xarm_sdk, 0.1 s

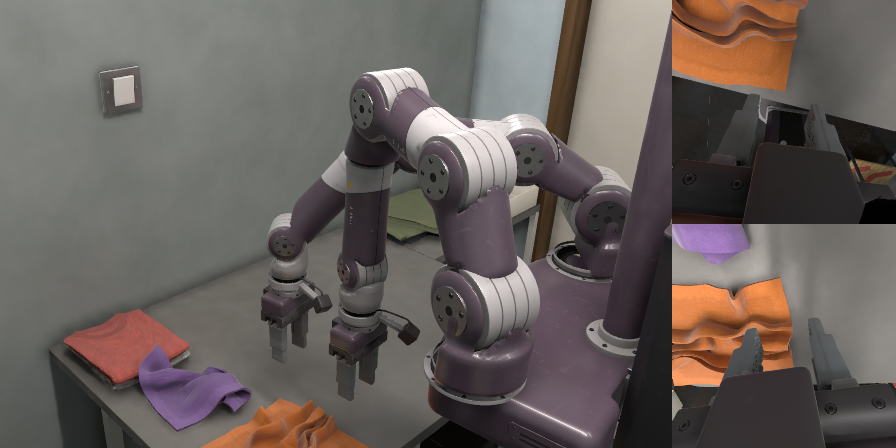R 466 99 913, -1 0 -100, 6 -100 0, 46. L 308 105 916, 1 0 -100, -1 -100 0, 46. Base. Camera -254 881 1667, 56 -71 -43, -78 -63 2
right.set_servo_cartesian([465.8, 99.4, 913.2, 179.8, 0.6, 3.6])
right.set_gripper_position(416)
left.set_servo_cartesian([308.2, 104.6, 916.5, 179.9, -0.3, -0.7])
left.set_gripper_position(416)
base.move(0.0, 0.0, 0.0)

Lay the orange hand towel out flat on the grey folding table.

right.set_servo_cartesian([466.3, 115.3, 887.2, 180.1, 0.1, 5.1])
left.set_servo_cartesian([304.3, 118.2, 888.7, 179.8, -0.2, 0.3])
base.move(0.0, 0.1, 0.0)
